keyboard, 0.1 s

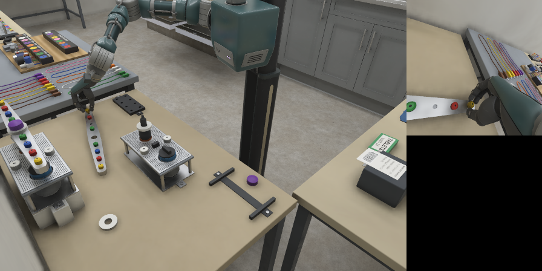R -457 618 998, 5 100 0, -100 5 9, 15, tips 15 32 125, 24 62 125, 7 62 126, -10 40 66, -22 39 60. Base. Camera 1458, -1 60 80, 100 1 0

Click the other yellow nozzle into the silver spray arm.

> r1 j1
